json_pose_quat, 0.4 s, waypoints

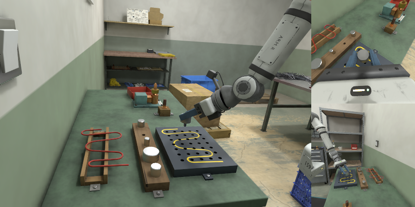R 578 -100 105, 70 -40 -59, -50 -87 -1, 37. Camera 633 582 371, 8 -94 -33, -99 -11 7
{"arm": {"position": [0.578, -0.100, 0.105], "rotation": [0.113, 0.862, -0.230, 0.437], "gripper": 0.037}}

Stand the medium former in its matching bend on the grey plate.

{"arm": {"position": [0.545, -0.107, 0.083], "rotation": [0.118, 0.860, -0.232, 0.440], "gripper": 0.000}}
